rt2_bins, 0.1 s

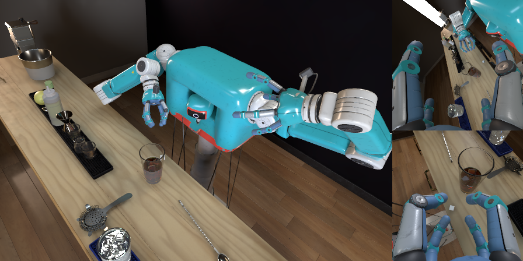R 308 -14 1212, 33 65 -69, 45 -75 -49, 43, tips 0 -30 123, 27 0 123, 0 27 123, -27 0 123. L 271 331 1473, 11 -91 -40, -99 -7 -10, 126, tips 0 73 123, 73 0 123, 0 -73 123, -73 0 123. Camera 751 576 1821, -57 -50 -65, -71 70 8

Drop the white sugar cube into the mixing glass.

0 126 134 114 122 132 117 168 128 128 128 128 128 128 128 128 128 128 128 128 128 128 128 128 128 128 0 128 128 128 128 128 128 128 128 128 128 128 128
